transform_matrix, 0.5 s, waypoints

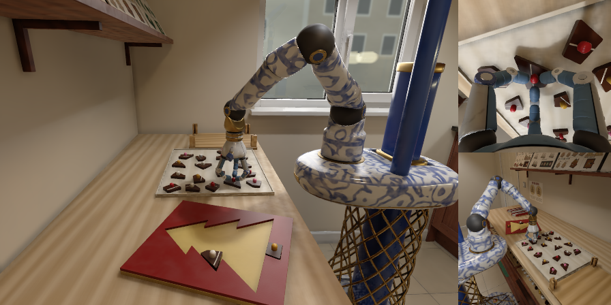R 448 3 27, -1 1 -100, 73 -69 -1, 20, tips 0 -18 133, 16 9 133, -15 9 132. Base. Camera 525 909 435, -6 -95 -32, -100 6 2
matrix: 0.687 0.726 -0.008 0.448 0.727 -0.687 0.005 0.003 -0.002 -0.009 -1.000 0.027; gripper: 0.020; thumb: 0.000 -0.018 0.133; index: 0.016 0.009 0.133; middle: -0.015 0.009 0.132
base: 0.000 0.000 0.000

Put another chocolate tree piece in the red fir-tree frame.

matrix: 0.687 0.726 -0.005 0.448 0.726 -0.687 0.006 0.004 0.001 -0.008 -1.000 0.021; gripper: 0.013; thumb: 0.000 -0.014 0.133; index: 0.012 0.007 0.133; middle: -0.012 0.007 0.132
